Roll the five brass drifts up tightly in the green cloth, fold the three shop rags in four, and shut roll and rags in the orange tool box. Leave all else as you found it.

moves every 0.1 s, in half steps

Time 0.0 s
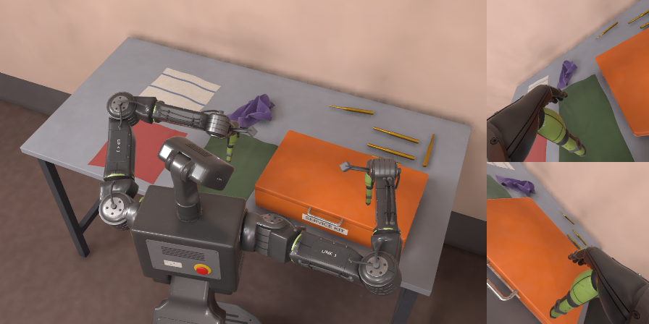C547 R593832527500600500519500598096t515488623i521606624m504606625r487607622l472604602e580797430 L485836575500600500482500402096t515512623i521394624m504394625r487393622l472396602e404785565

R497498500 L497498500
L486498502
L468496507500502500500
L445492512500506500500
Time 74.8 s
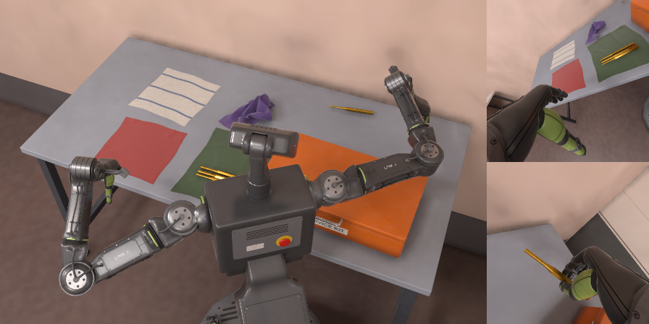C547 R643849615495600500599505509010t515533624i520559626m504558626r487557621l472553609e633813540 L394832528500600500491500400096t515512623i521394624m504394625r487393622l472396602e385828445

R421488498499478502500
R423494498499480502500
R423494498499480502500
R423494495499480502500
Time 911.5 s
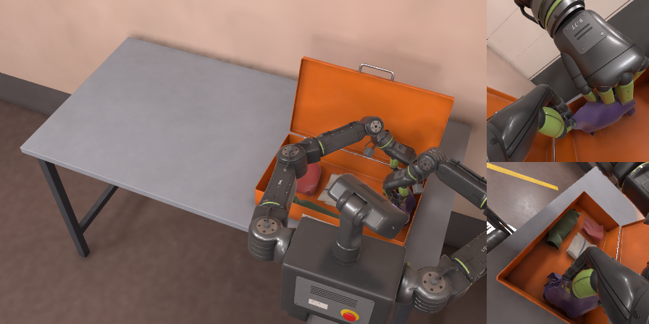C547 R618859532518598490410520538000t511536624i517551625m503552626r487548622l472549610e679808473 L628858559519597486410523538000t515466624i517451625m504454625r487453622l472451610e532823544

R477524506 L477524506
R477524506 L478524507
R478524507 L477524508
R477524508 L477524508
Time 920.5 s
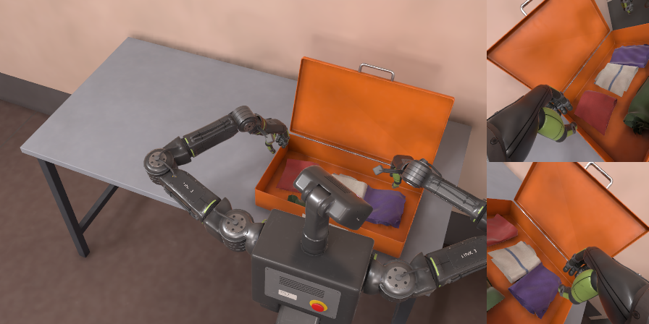C547 R616839541497599514511486598026t515526624i521568626m504568625r487568621l472570609e669799457 L523842579510599501422509438024t515473624i521434625m504434625r488433622l472431609e434810528

B500553500
B499556500
B499560499
B499562499
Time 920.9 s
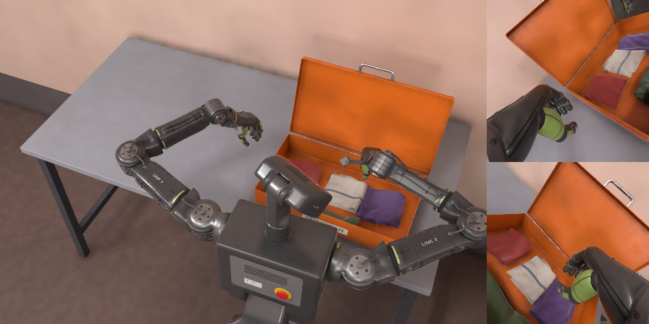C547 R590840550497599514511486598026t515526624i521568626m504568625r487568621l472570609e647799465 L497842589510599501422509438024t515473624i521434625m504434625r488433622l472431609e411810537

B499564499
B499566500
B500567500
B500567500
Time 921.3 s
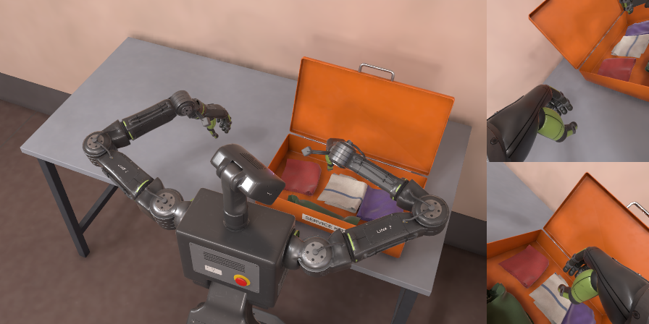C547 R563839560498599514511486598026t515526624i521568626m504568625r487568621l472570609e620799475 L470842599510599501422509438024t515473624i521434625m504434625r488433622l472431609e385810547

B499567499
B499566499
B499565500
B499562500
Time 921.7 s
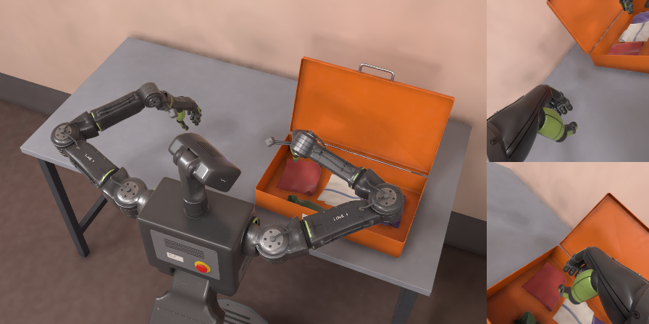C547 R536839570498599514511486598026t515526624i521568626m504568625r487568621l472570609e593799484 L444842609510599501422509438024t515473624i521434625m504434625r488433622l472431609e358810557

B499559499
B500556499
B500552500
B499546500
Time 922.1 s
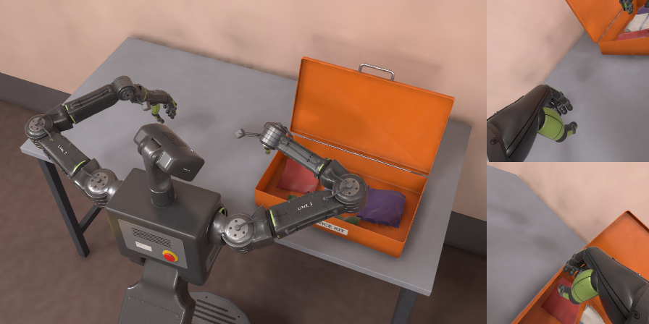C547 R514839579498599514511486598026t515526624i521568626m504568625r487568621l472570609e570799493 L422842618510599501422509438024t515473624i521434625m504434625r488433622l472431609e335810566

B499541500
B500536499
B500531500
B499525500
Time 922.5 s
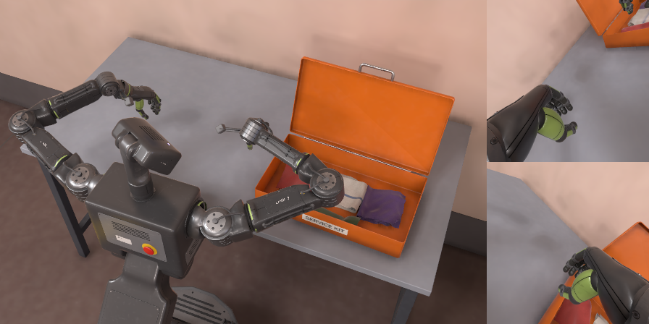C547 R500839584498599514512486598026t515526624i521568626m504568625r487568621l472570609e555799498 L408842623510599501422509439024t515473624i521434625m504434625r488433622l472431609e320810572

B500518500
B500511500
R505498496
hold
